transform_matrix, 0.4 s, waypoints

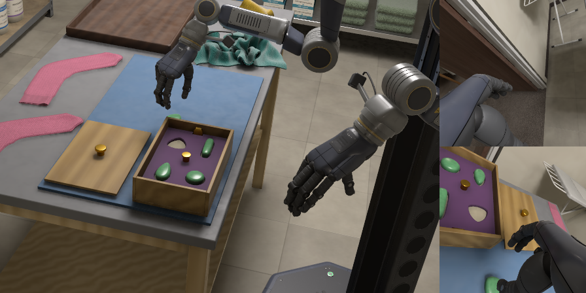R 438 -314 103, 2 2 -100, 89 45 3, 54, tips 15 12 124, 24 81 125, 7 81 125, -10 40 66, -22 39 59. L 397 333 284, 0 0 -100, -100 0 0, 96, tips 15 12 123, 21 -106 124, 4 -106 125, -13 -107 122, -28 -104 102. Base. Camera 961 1121 1025, -34 -75 -57, -93 36 8
right matrix: -0.454 0.891 0.021 0.438 0.891 0.454 0.018 -0.314 0.007 0.027 -1.000 0.103; gripper: 0.054; thumb: 0.015 0.012 0.124; index: 0.024 0.081 0.125; middle: 0.007 0.081 0.125; ring: -0.010 0.040 0.066; little: -0.022 0.039 0.059
left matrix: 0.000 -1.000 -0.002 0.397 -1.000 0.000 -0.001 0.333 0.001 0.002 -1.000 0.284; gripper: 0.096; thumb: 0.015 0.012 0.123; index: 0.021 -0.106 0.124; middle: 0.004 -0.106 0.125; ring: -0.013 -0.107 0.122; little: -0.028 -0.104 0.102
base: 0.000 0.000 0.000

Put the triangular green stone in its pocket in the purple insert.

right matrix: -0.579 0.815 0.000 0.424 0.815 0.579 0.001 -0.347 0.001 0.000 -1.000 0.074; index: 0.024 0.082 0.125; little: -0.021 0.039 0.059
left matrix: 0.000 -1.000 -0.001 0.397 -1.000 0.000 -0.001 0.333 0.001 0.001 -1.000 0.284
